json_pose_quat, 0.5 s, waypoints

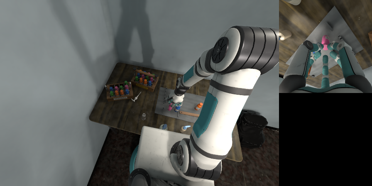R 442 25 135, 0 0 -100, 98 -21 0, 28, tips 0 -22 146, 20 -7 146, 13 17 146, -13 17 146, -21 -6 146. Base. Camera 8 201 923, 51 10 -86, 20 -98 0
{"arm": {"position": [0.442, 0.025, 0.135], "rotation": [0.001, -0.779, -0.627, 0.000], "gripper": 0.028, "thumb": [0.000, -0.022, 0.146], "index": [0.020, -0.007, 0.146], "middle": [0.013, 0.017, 0.146], "ring": [-0.013, 0.017, 0.146], "little": [-0.021, -0.006, 0.146]}, "base": [0.000, 0.000, 0.000]}

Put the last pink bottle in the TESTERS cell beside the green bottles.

{"arm": {"position": [0.442, 0.025, 0.106], "rotation": [0.001, -0.789, -0.614, 0.001], "gripper": 0.029, "index": [0.021, -0.007, 0.146], "middle": [0.013, 0.018, 0.147], "ring": [-0.013, 0.017, 0.147]}, "base": [0.000, -0.001, 0.000]}
